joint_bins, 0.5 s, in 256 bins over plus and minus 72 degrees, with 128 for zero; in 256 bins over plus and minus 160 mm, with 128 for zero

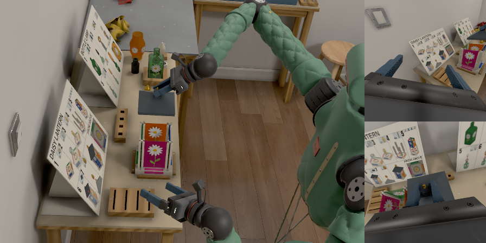R joints 120 69 -111 135 -130 69 77, 705 -309 999, 80 -2 -59, -3 -100 0, 27. L joints 28 29 2 131 -118 67 -29, 717 230 1038, 74 -67 -11, -64 -63 -43, 110. Torso joints 489. Camera 800 1238 2115, -10 -77 -63, -99 6 9

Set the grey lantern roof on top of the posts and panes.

126 103 133 127 129 140 149 1 128 128 128 128 128 128 128 255 128
